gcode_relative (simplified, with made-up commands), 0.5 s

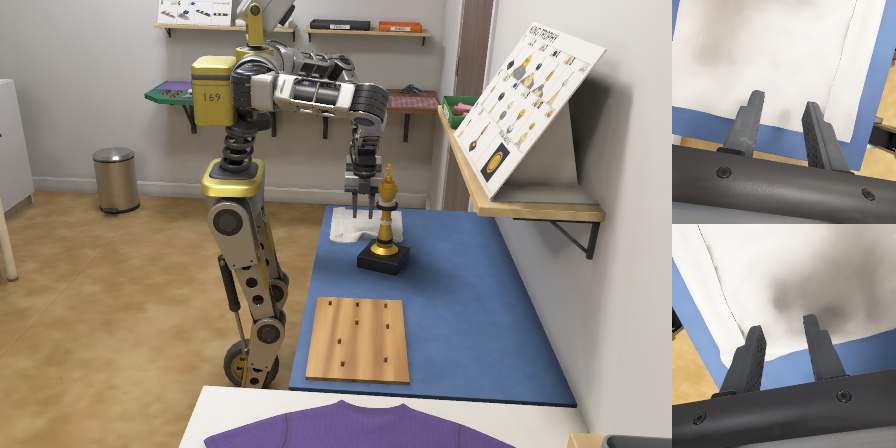R 347 -91 64, 0 0 -100, 100 -6 0, 34. L 359 63 63, -3 -42 -91, -100 6 0, 35. Base. Camera 204 -1715 751, 4 91 -41, 100 -3 2

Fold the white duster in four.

T1 G91 G1 X-1.6 Y-0.2 Z-35.0
T2 G91 G1 X-1.2 Y0.6 Z-32.6 A0.5 B-0.2 C-0.1 S34.9
